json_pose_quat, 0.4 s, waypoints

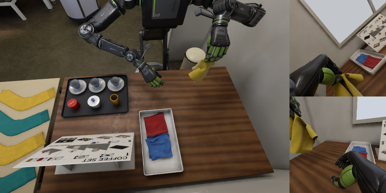R 476 -57 131, 3 72 -69, 98 13 17, 36, tips 15 21 124, 21 72 126, 4 72 125, -12 73 122, -28 76 110. L 518 131 334, 39 -10 -92, -88 24 -40, 0, tips 14 -37 125, 20 -50 125, 4 -47 125, -12 -47 121, -28 -49 109. Base. Camera 915 -202 802, -44 5 -90, 9 100 1
{"right": {"position": [0.476, -0.057, 0.131], "rotation": [0.234, -0.580, -0.715, -0.312], "gripper": 0.036, "thumb": [0.015, 0.021, 0.124], "index": [0.021, 0.072, 0.126], "middle": [0.004, 0.072, 0.125], "ring": [-0.012, 0.073, 0.122], "little": [-0.028, 0.076, 0.110]}, "left": {"position": [0.518, 0.131, 0.334], "rotation": [0.125, -0.595, 0.777, -0.162], "gripper": 0.000, "thumb": [0.014, -0.037, 0.125], "index": [0.020, -0.050, 0.125], "middle": [0.004, -0.047, 0.125], "ring": [-0.012, -0.047, 0.121], "little": [-0.028, -0.049, 0.109]}, "base": [0.000, 0.000, 0.000]}

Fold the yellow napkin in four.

{"right": {"rotation": [0.234, -0.579, -0.715, -0.313], "thumb": [0.015, 0.022, 0.124]}, "left": {"position": [0.517, 0.130, 0.334], "thumb": [0.018, -0.062, 0.116], "index": [0.019, -0.037, 0.120], "middle": [0.005, -0.042, 0.123]}, "base": [-0.029, 0.019, -0.001]}
